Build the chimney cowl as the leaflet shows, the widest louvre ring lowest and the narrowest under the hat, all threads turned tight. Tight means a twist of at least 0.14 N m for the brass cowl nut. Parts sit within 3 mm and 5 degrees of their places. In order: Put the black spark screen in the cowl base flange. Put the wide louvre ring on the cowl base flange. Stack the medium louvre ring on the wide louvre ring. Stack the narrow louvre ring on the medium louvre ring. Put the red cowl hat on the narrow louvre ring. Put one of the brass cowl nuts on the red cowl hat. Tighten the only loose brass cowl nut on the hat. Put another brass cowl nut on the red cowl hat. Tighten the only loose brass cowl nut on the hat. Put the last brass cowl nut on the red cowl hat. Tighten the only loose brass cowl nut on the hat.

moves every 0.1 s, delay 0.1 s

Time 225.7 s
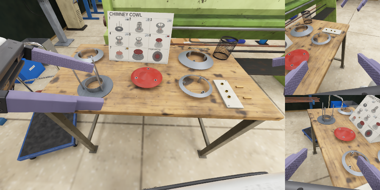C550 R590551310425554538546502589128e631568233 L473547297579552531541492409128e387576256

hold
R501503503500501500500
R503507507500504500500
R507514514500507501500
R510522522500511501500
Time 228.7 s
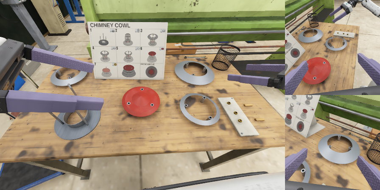C550 R601577347454549574585503552128e625579232 L474547297579552531541492409128e387576257

hold
hold
hold
hold
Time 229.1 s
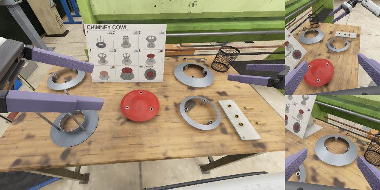C549 R600577348453549574585502552128e625579231 L474547297579552531541492409128e387576256

hold
hold
R501502506500502500500
R503504515500505500500
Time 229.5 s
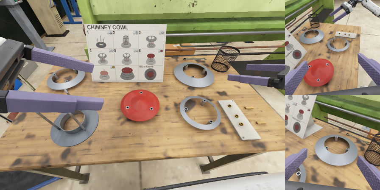C550 R601577348454549574586502552128e625579232 L473547297579552531541492409128e387576256

R506506527500510500500
R509508536500514500500
R511507541500516499500
R513505542499517499500
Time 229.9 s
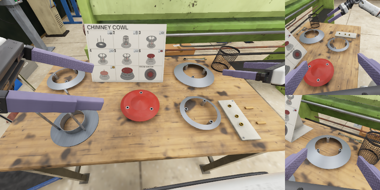C550 R603580361467549581593503537128e628575238 L473547297579552531541492409128e387576256

R515501541497518499500
R517498539496518499500e503481535
R520495536496518499500e496489538
R522493534496517499500e489497541
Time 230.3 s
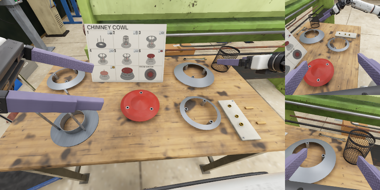C550 R610581379489554584599502511128e629567254 L473547297579552532541492409128e387576256

R523491532495517499500e483499546
R523489530494517499500
R522488526494516500500
R519489522494514500500
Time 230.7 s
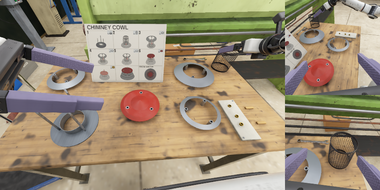C550 R620577392511560579599501486128e620565273 L473547297579552532541492409128e387576256

R514492516495511500500
R509494510497507500500
R504497505
hold
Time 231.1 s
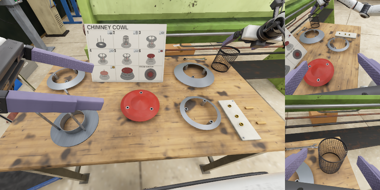C550 R626573399521565573596500472128e615562282 L473547297579552531541492409128e387576256

R500500500500500500500
hold
R500501500
R500504503
R501508506
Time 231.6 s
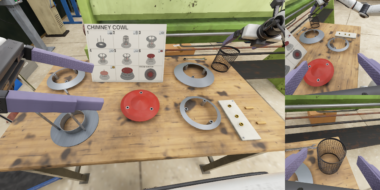C550 R626574399521565573596500472128e614562283 L473547297579552531541492409128e387576256

R502514512
R505520516
R505523518
R505523519500500500500
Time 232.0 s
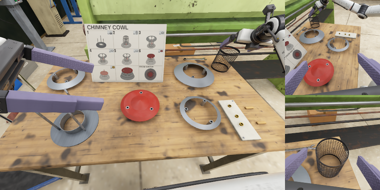C550 R628582406521566572596500472128e610563286 L473547297579552531541492409128e387576256

R505521518
R504518515
R504515512
R503512511
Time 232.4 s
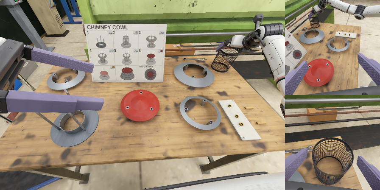C550 R629590413521566572596500472128e605562291 L473547297579552531541492409128e387576256

R502508508
R501505505
hold
hold
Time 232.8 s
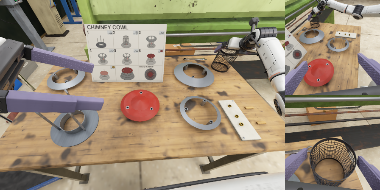C550 R630593415521566572596500472128e603561293 L473547297579552531541492409128e387576256

R500500500
hold
R500500500500500500473
hold
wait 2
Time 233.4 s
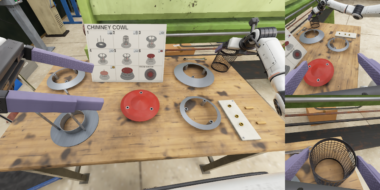C550 R630593415521566572596500472108e603561293 L473547297579552531541492409128e387576256

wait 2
R500499500500500500492
R500496500
R501491500
R501481501
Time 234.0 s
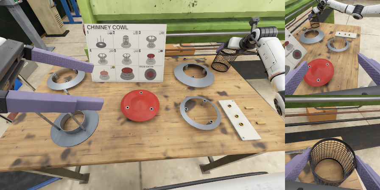C550 R630591415521566572596500472108e603560293 L473547297579552531541492409128e387576256

R499475501
R494472498500499500500
R488471495500498500500
R478471492500496500500
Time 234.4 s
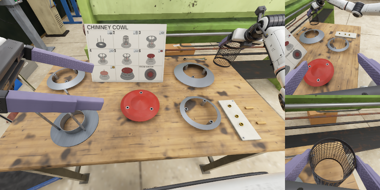C550 R628580414520566573596500474108e604557294 L473547297579552531541492409128e387576256

R467473489500494500500
R461474486500492500500
R459474485500492501500e502504497
R458474485500491501500
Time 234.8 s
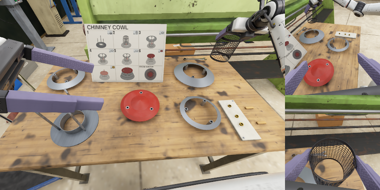C550 R612568408512566574599500484108e606558292 L473547297579552531541492409128e387576256

R457474486500491500500
R458474486500491500500
R457473487500490501500
R456473487500490501500
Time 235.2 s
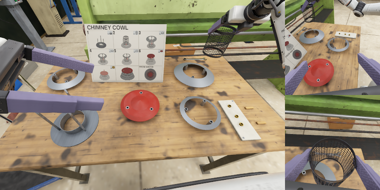C550 R593556402502566575600500498108e606557292 L473547297579552531541492409128e387576256

R456474488500490500500
R458476490500491500500
R461479492500491500500
R470485495500493500500
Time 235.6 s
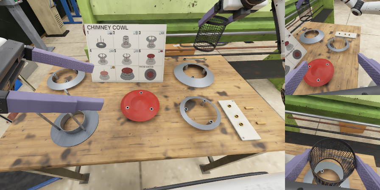C550 R575546397491566575599500512108e602553296 L473547297579552531541492409128e387576256

R482491497500496501500e491497507
R492496499
hold
hold
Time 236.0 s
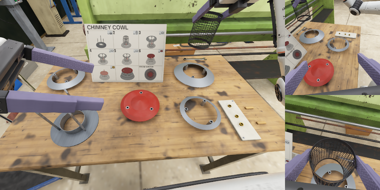C550 R570543396488566574599501515108e600553298 L473547297579552531541492409128e387576256

hold
B497500503
B490500512
B481500525
R498497498 B472499538
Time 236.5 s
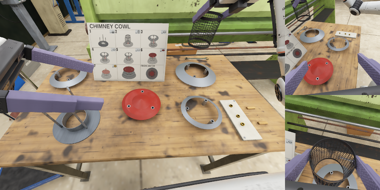C550 R570544396488566574599501515108e599553298 L473547297579552531541492409128e387576256

L499499498 B463498549
R499499499 B456498558
R499499499 B451497565
L499500499 B448496570
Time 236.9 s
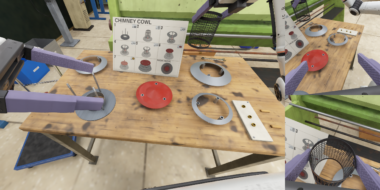C550 R569544397488566574599501515108e599553298 L473547297579552531541492409128e387576256

B445496574
B445496574
R500499499501499500500 B447497572
B450497567
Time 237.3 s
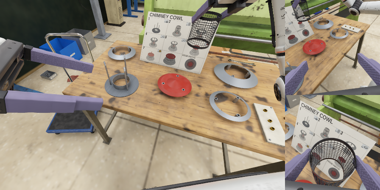C549 R569543397488566575599500516108e599553299 L473547297579552532541492409128e387576256

R501500500500500500500 B455497560
B462498552
B470499542
R501501501 B478499530
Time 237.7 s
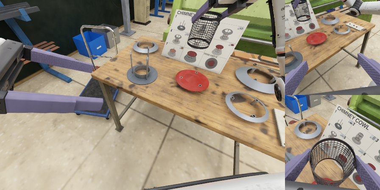C549 R569543397488566575599500515108e599553299 L473547297579552532541492409128e387576256

R502501501 B487499516
R503501500 L502500501
R502501501
hold
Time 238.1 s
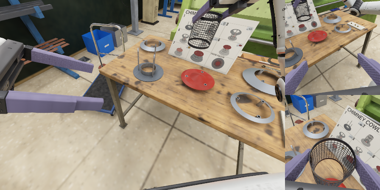C550 R570544396488566575599500516108e600553298 L473547297579552532541492409128e387576256

hold
hold
hold
hold
R493498499500499500500
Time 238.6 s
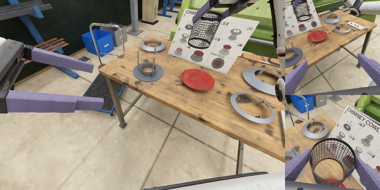C550 R570543396488566574599500516108e600553298 L473547297579552531541492409128e387576256

R483495498500497500500
R469493499500495499500
R458493500501493499500
R451495502501492500500
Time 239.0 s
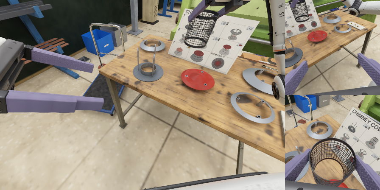C550 R560541396484566574598500521108e595551301 L473547297579552531541492409128e387576256

R448499504500493501500
R447503506500494501500
R448507508500494500500e469500511
R449509509500495500500
